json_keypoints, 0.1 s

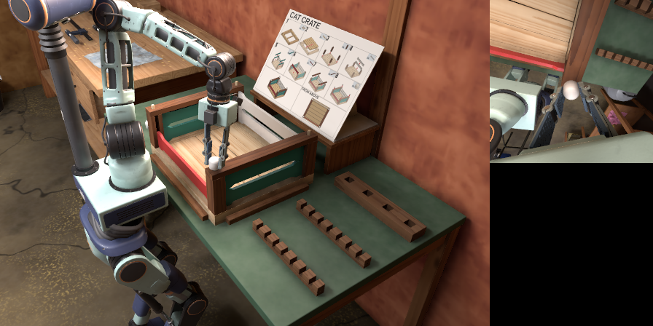R 222 -204 243, -16 -9 -98, 49 -87 0, 33. Base. Camera -309 -1140 1001, 46 67 -58, 83 -56 0
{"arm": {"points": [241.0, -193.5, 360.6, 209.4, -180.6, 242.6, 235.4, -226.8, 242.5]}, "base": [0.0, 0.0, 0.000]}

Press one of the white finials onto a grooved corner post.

{"arm": {"points": [240.9, -193.5, 356.1, 217.5, -195.0, 238.0, 227.3, -212.5, 238.0]}}
